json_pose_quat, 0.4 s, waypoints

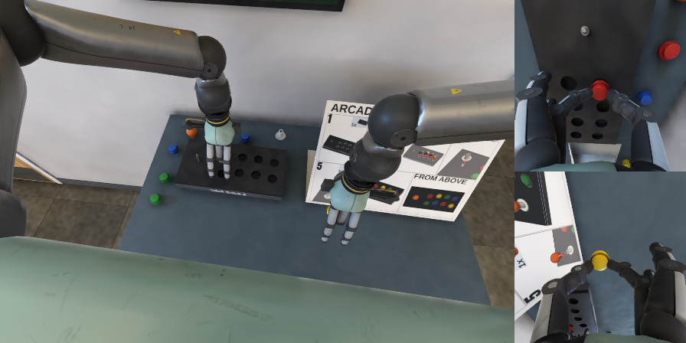R 370 -150 905, 0 1 -100, -100 1 0, 19, tips 0 -19 145, 23 78 145, 0 17 146, -23 78 145. L 519 162 875, 0 0 -100, 100 -1 0, 18, tips 0 18 145, 23 -78 145, 0 -18 146, -23 -78 145. Base. Head 8 60. Camera 122 9 1478, 49 7 -87, 14 -99 0
{"right": {"position": [0.370, -0.150, 0.905], "rotation": [0.005, -0.705, 0.709, 0.002], "gripper": 0.019, "thumb": [0.000, -0.019, 0.145], "index": [0.023, 0.078, 0.145], "middle": [0.000, 0.017, 0.146], "ring": [-0.023, 0.078, 0.145]}, "left": {"position": [0.519, 0.162, 0.875], "rotation": [0.001, -0.710, -0.704, 0.000], "gripper": 0.018, "thumb": [0.000, 0.018, 0.145], "index": [0.023, -0.078, 0.145], "middle": [0.000, -0.018, 0.146], "ring": [-0.023, -0.078, 0.145]}, "base": [0.000, 0.000, 0.000], "head": [0.139, 1.045]}

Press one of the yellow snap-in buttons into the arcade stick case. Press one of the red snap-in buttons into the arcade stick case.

{"right": {"position": [0.370, -0.150, 0.904], "gripper": 0.003, "thumb": [0.000, -0.007, 0.140], "index": [0.023, 0.079, 0.144], "middle": [0.000, -0.002, 0.138], "ring": [-0.023, 0.077, 0.146]}, "left": {"position": [0.519, 0.162, 0.872], "rotation": [0.002, -0.710, -0.704, 0.000], "gripper": 0.003, "thumb": [0.000, 0.005, 0.140], "index": [0.023, -0.078, 0.146], "middle": [0.000, 0.001, 0.138]}, "head": [0.137, 1.042]}
